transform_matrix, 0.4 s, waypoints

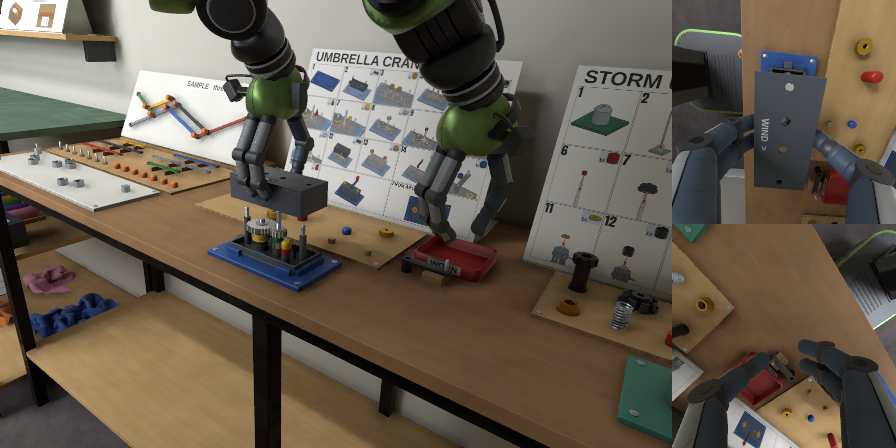R 452 -254 109, 0 0 -100, -82 58 0, 31, tips 0 -25 145, 12 23 146, -12 23 146. L 404 -10 122, 0 0 -100, 100 -1 0, 52, tips 0 35 145, 12 -34 147, -12 -34 147. Base. Camera -50 -405 302, 78 51 -37, 56 -83 5
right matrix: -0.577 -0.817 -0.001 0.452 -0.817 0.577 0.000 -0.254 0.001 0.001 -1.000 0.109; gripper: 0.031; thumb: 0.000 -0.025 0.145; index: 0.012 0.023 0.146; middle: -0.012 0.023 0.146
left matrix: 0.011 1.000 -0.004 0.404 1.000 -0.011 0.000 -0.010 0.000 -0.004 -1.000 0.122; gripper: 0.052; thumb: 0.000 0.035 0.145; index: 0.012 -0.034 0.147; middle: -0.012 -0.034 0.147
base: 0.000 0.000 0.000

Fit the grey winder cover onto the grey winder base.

left matrix: 0.011 1.000 -0.003 0.404 1.000 -0.011 -0.001 -0.002 -0.001 -0.003 -1.000 0.081; gripper: 0.038; thumb: 0.000 0.019 0.141; index: 0.012 -0.021 0.144; middle: -0.012 -0.021 0.145
